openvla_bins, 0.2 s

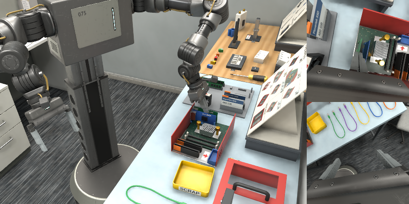R -301 115 930, 38 89 26, -66 45 -60, 110. L 235 36 1278, 41 84 35, -47 53 -71, 0. Base. Camera 857, -3 -81 -58

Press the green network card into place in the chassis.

128 128 128 128 128 128 255 129 133 131 128 128 128 1 128 128 128
